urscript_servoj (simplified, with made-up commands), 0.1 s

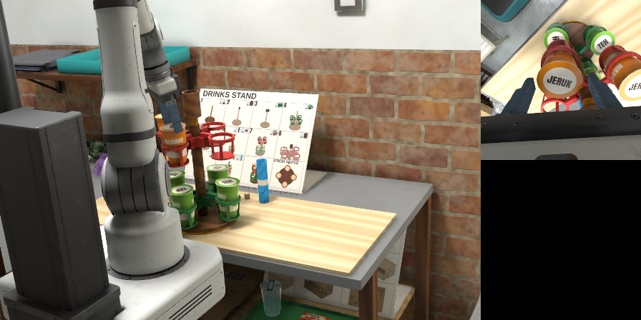R joints -34 2 123 -12 50 75, 410 196 306, 17 -8 -98, 55 84 3, 75. Torso joints 538. Camera -749 -794 714, 78 54 -32, 54 -84 -8
servoj([-0.6017, 0.0386, 2.1415, -0.2136, 0.8771, 1.3134])
rq_move(82)
set_torso([0.538])

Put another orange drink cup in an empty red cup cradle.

servoj([-0.6499, 0.0452, 2.0717, -0.2078, 0.9490, 1.3468])
